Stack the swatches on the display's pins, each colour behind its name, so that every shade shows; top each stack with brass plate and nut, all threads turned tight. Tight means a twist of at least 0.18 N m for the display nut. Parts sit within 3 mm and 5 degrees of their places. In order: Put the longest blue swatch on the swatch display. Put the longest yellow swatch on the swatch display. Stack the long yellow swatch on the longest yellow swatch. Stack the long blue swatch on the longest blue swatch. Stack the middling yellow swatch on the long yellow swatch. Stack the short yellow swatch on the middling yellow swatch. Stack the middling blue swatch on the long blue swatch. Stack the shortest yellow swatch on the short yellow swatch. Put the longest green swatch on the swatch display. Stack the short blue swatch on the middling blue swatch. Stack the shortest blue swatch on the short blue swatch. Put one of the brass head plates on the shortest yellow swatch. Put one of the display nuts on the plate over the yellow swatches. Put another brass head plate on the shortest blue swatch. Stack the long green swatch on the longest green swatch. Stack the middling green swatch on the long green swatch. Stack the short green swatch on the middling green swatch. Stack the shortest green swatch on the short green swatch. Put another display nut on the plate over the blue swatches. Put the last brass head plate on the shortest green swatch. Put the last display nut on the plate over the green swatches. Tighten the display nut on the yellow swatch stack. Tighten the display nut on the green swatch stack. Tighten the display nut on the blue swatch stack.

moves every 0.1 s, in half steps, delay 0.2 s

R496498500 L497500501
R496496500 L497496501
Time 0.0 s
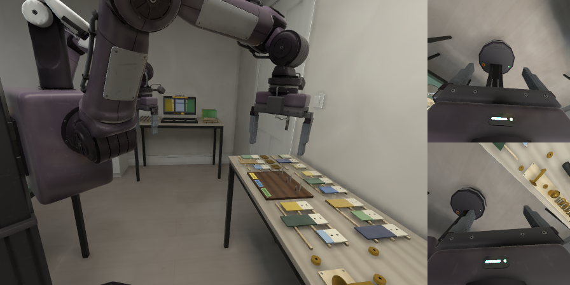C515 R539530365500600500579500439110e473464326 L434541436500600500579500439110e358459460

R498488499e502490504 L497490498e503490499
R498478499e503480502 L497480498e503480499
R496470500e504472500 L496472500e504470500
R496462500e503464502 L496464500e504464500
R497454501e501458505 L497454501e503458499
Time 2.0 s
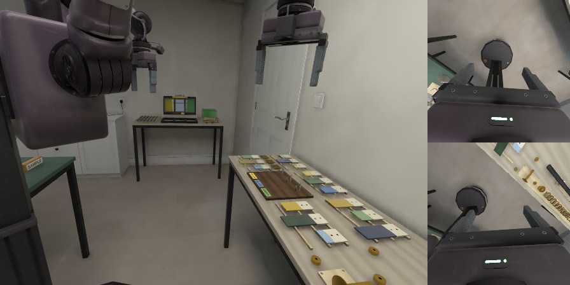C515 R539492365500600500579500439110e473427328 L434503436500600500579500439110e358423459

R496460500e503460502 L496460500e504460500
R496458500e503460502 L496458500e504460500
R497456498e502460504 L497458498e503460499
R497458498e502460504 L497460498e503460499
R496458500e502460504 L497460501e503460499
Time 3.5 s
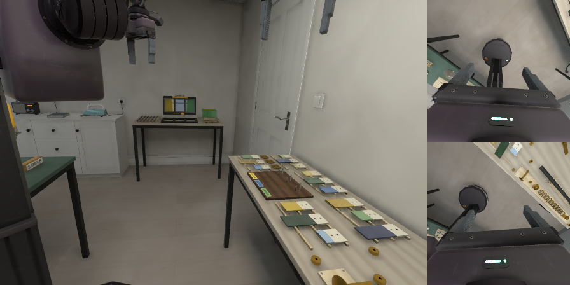C515 R539469365500600500579500439110e473402326 L434480436500600500579500439110e359397460

hold
L497500501500498500500
L499500502498494499500
L499502502498490496500
L501504503498486496500
L501504505497482498500
L504504505495478497500
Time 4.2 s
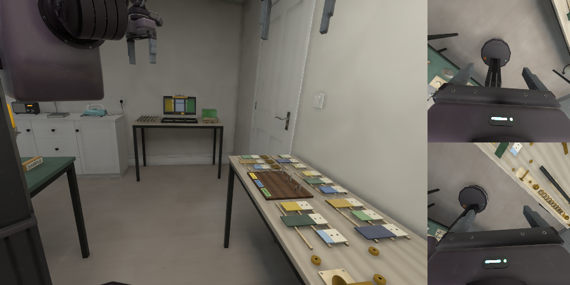C515 R539469365500600500579500439110e473402327 L434480436501600499582499442110e358398461

L504508505493474496500
L503510507493470496500
R496498500 L506510509493466496500
L506512509490462496500
L508514510489458495500
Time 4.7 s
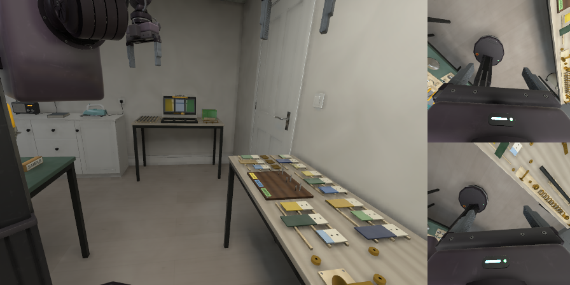C515 R539469365500600500579500439110e473402327 L436482438504600494592494462110e359401466

L507516511488454497500
L509518512487450499500
L509520515487446499500
L509522515485444498500
L507524516484440500500
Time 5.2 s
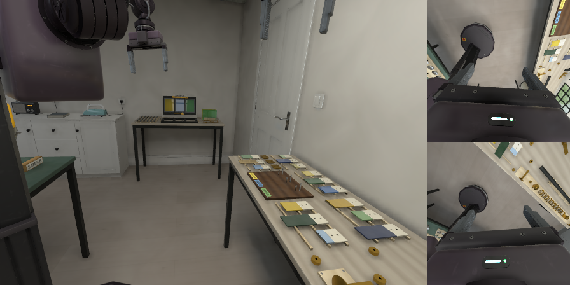C515 R539469365500600500579500439110e473402326 L439487441510599487599490504110e358408475

L506526518482436503500
L507530519479432504500
L506532520478430505500
L504534524477428507500
L503536525477426507500
